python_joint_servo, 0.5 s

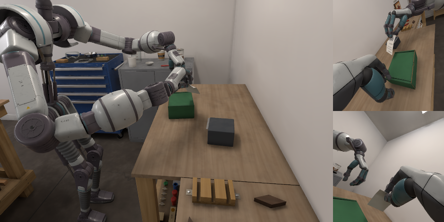R joints 42 44 -36 99 -55 24 112, 739 -102 209, 45 68 -58, 35 46 81, 0, tips 22 50 153, 30 66 154, 5 67 154. L joints 64 47 -54 106 68 -66 2, 683 142 159, 0 0 -100, -68 73 0, 30, tips 21 -33 153, 30 -83 154, 6 -83 155. Torso joints 552. Base. Camera 732 -1095 559, -9 89 -45, 100 7 -6
right.servo_j([0.732, 0.765, -0.630, 1.723, -0.958, 0.426, 1.947])
right.gripper.move(0.000)
right.move_thumb(0.022, 0.050, 0.153)
right.move_index(0.030, 0.066, 0.154)
right.move_middle(0.005, 0.067, 0.154)
left.servo_j([1.124, 0.827, -0.951, 1.846, 1.187, -1.148, 0.027])
left.gripper.move(0.030)
left.move_thumb(0.021, -0.033, 0.153)
left.move_index(0.030, -0.083, 0.154)
left.move_middle(0.006, -0.083, 0.155)
torso.move(0.552)
base.move(0.000, 0.000, 0.000)

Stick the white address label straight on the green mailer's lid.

right.servo_j([0.835, 0.625, -0.644, 1.519, -0.827, 0.859, 1.811])
right.move_thumb(0.023, 0.057, 0.150)
right.move_index(0.030, 0.060, 0.152)
right.move_middle(0.006, 0.065, 0.153)
left.move_thumb(0.022, -0.032, 0.153)
left.move_index(0.030, -0.084, 0.155)
left.move_middle(0.006, -0.084, 0.155)
